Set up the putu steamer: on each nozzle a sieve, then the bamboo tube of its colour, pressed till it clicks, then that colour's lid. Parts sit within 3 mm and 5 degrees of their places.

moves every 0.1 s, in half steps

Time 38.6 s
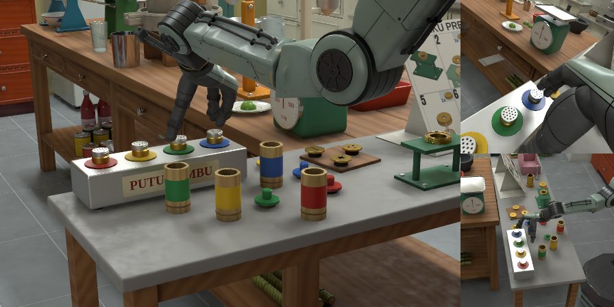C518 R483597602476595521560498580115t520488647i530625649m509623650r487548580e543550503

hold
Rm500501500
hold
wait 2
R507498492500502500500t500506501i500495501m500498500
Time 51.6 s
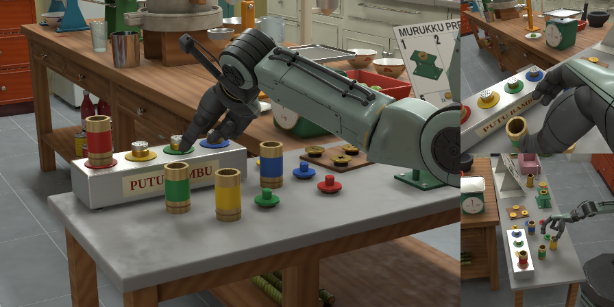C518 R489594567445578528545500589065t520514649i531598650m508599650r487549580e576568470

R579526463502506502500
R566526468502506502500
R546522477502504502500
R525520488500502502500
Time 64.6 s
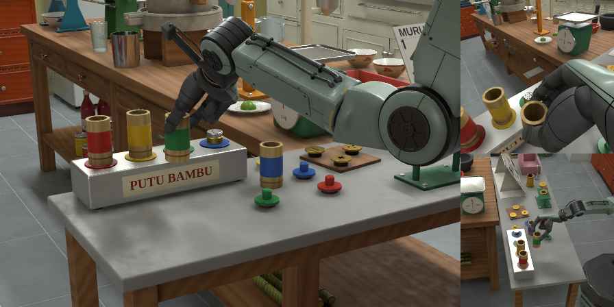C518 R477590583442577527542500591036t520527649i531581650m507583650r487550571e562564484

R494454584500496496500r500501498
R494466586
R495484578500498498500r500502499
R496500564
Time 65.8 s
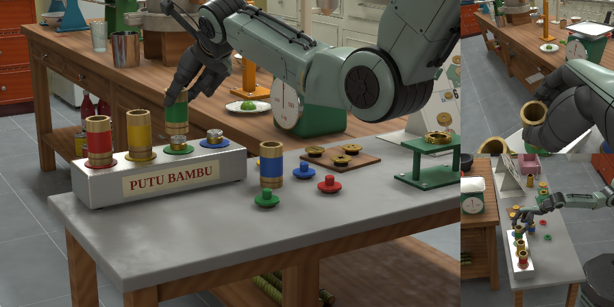C518 R475584609444579524539500592036t520527649i531581650m507583650r486552568e553555501

R500512502
R500512500
R500514498
R502516500
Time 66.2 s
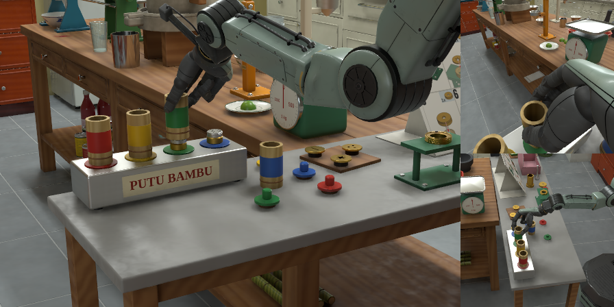C518 R475587609445580523539500592036t520527649i531581650m507583650r486552568e553555501

R500518500
R500516500
R500510500t503543484m500479491
hold
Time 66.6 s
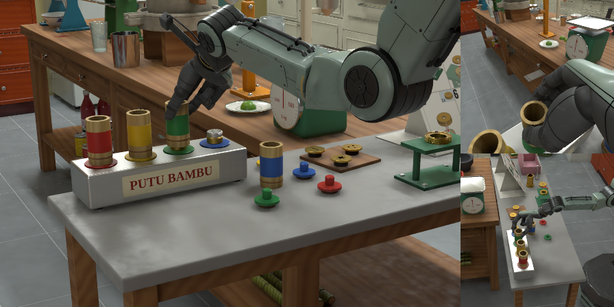C518 R475591609445580523539500592036t519527649i531581650m508583650r486552568e553555501

hold
hold
hold
R500508500
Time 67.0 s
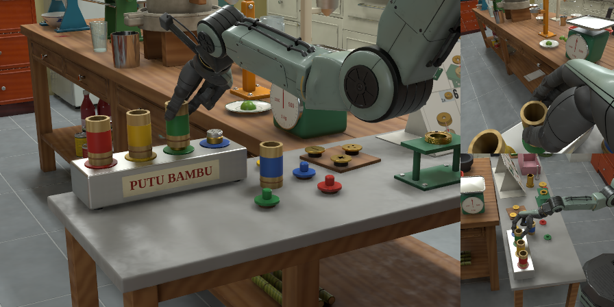C518 R475591609445580523539500592036t519527649i531581650m508583650r486552568e553555501

R500516500
R500520500
R502518500
R502524500
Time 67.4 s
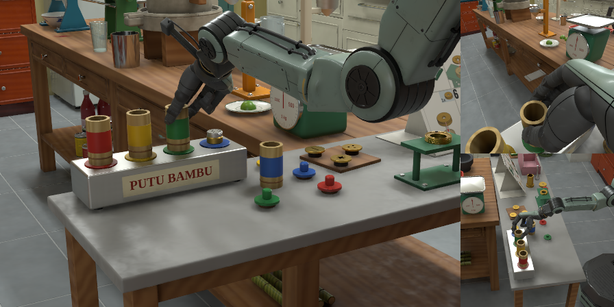C518 R475593609444580524539500592036t520527649i531581650m508582650r486552568e553555501

R500530500500500498500
R500532500
R500534498t503544483
R500532500
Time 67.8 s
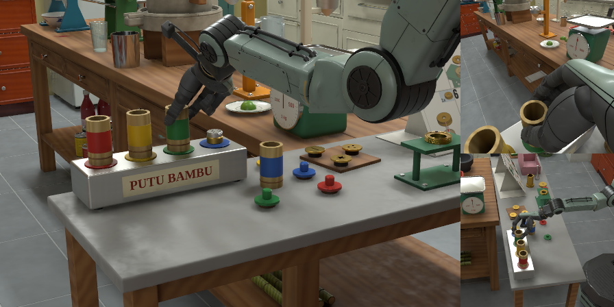C518 R475593609444579524538499592035t521527649i531580650m509582649r486552568e553555500

R500530500
R500520500
R500510500
R500500500
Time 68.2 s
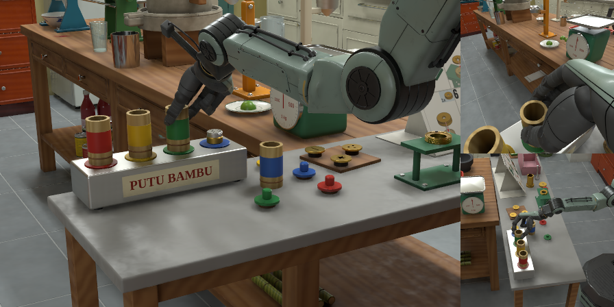C518 R475593609445580524538499592035t521526649i531580650m509582649r486552568e553556500

R500490500
R500490500
hold
hold
R500496500t502524494i499489497m499490497
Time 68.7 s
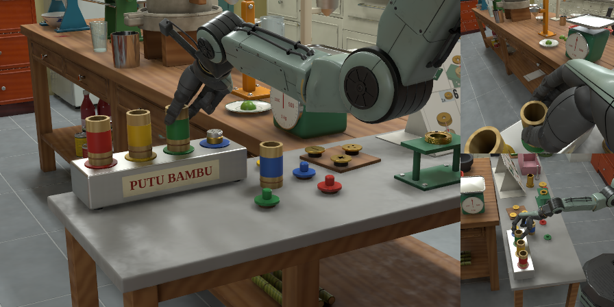C518 R475593609445580524539499592036t520526649i531580650m508582649r486552568e553555500

R500500500t501500500i500499500m500499500
Rt500499500i500501500m501500500
Rm501501500
Rt500501500i500501500
Rt500500499i500501500m500501500
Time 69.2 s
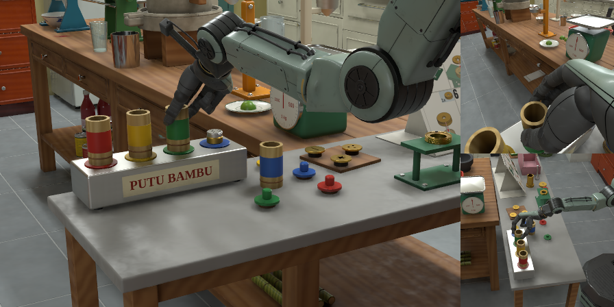C518 R475593609445580524539499592041t520523649i531582650m509584649r486552568e553555501

Rt501497500i500505500m499505500r500500501
Rt500494500i500509500m499510500r500498505
R502502498t500493500i500511500m500512500r500497508
Rt499493500i500511500m500511500r500497508
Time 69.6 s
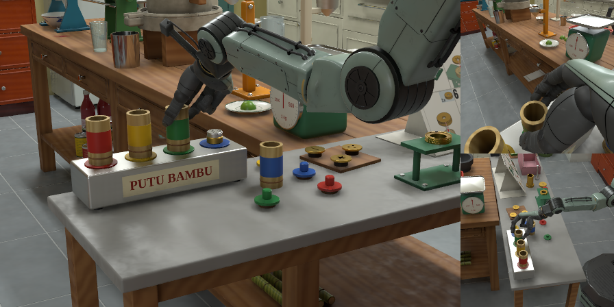C518 R475593609445580524539499592058t520517649i531593650m508595650r487549574e553555500

Rm500506500r500499506
Rm500501500
Rr500500502
hold
R502496498
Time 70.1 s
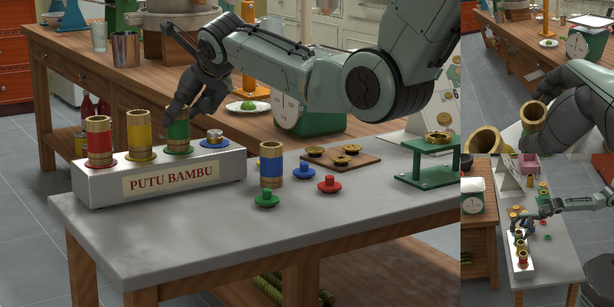C518 R475593609445580524539499592066t519513649i531598650m508598650r487548579e553556500

R506488496t500501500
R514476493
R521464491
R533466488500502500500
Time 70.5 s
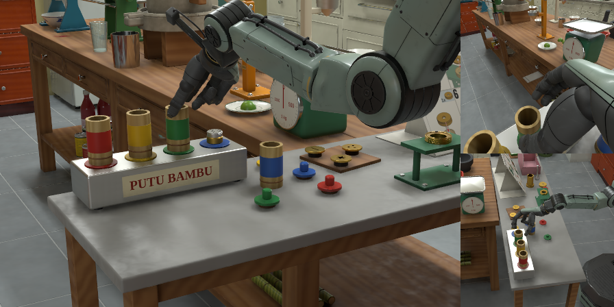C518 R479587607445580524539499592065t519514649i531598650m508598650r487548579e555557499

R547482485500504502500
R565502484500508502500
R583516483500510502500
R591524482502512502500
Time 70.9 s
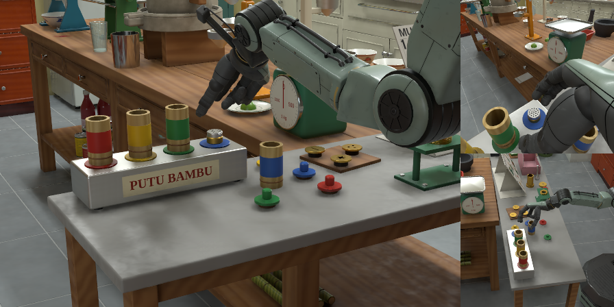C518 R495588604446579527545500589065t519514649i531598650m508598650r487548579e563562492

R593530482502512504500
R595534484502512504500
R595536484502512502500
R585534486502512502500
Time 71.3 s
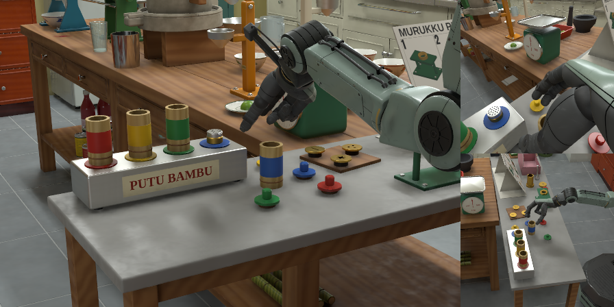C518 R516595601446577533553500585065t519514649i531598650m508598650r487548579e574566481

R571532489502510502500
R551528493500508502500
R526524498500506500500
R510516501
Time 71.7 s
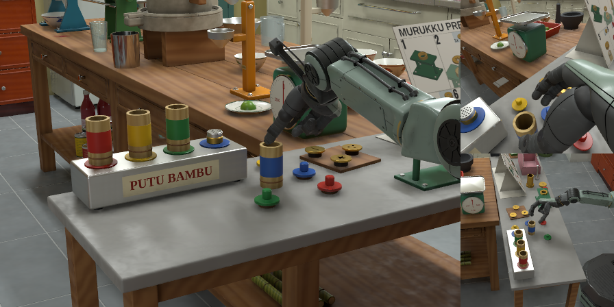C518 R525601600447577537557500582065t519514649i531598650m508598650r487548579e579568475

hold
hold
R500500500
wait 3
R500498502
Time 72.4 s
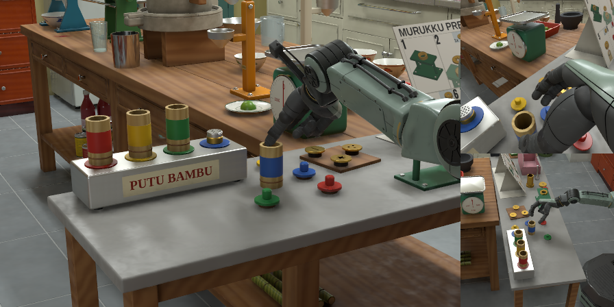C518 R525601600447577537557500582065t519514649i531598650m508598650r487548579e579568475

hold
hold
hold
R492520505t500503500i500496500m500497500
R481538511t500505500i500495500m500495500
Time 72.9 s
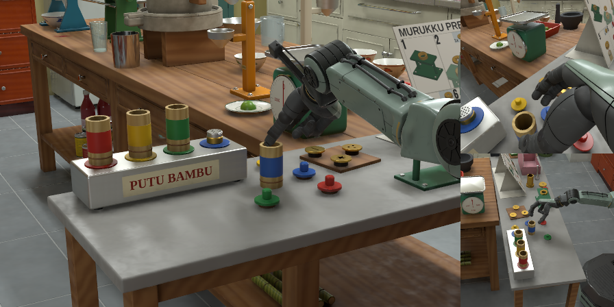C518 R525602601447577537557500582063t519515649i531597650m508597650r487548579e578568476

R479542515i500495500
R481538513t500504500i500495500m500495500
R487526509t500504500i500495500m500495500
R494516504t500504500i500495500m500495500
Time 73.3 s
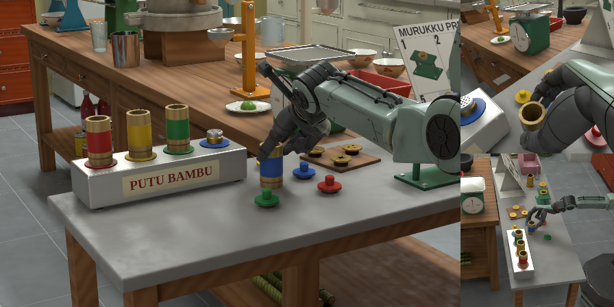C518 R521611603447577537557500582051t519520649i531590650m508591650r487548579e576567479

R498506502t500504500i500495500m500496500
Rt500504500i500495500m500496500
Rt500504500i500495500m500496500
Rt500505500i500495500m500496500
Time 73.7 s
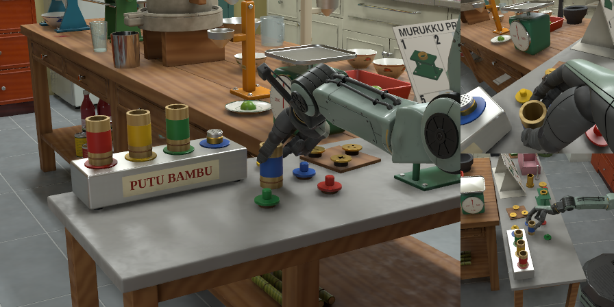C518 R520611604447577537557500582041t520524649i531584650m508585650r487548579e576567480

Rt500500499i500500499m500496500
Rt500502500i500498500m500501500
Rt501518496i499491498m500494498r500500499
R498494500t503534491i498483496m499486495r500500496
